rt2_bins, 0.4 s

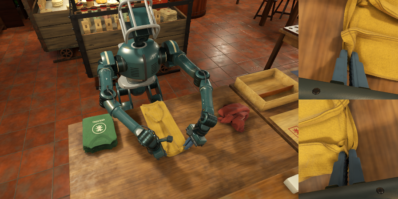R 625 -55 818, -3 45 -89, 100 -1 -4, 5. L 627 72 818, -3 -45 -89, -100 0 3, 6. Base. Camera 1102 -277 1691, -70 22 -68, 32 95 -2

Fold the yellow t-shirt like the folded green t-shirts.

0 127 128 128 128 128 128 243 127 128 128 129 127 128 242 128 128 128
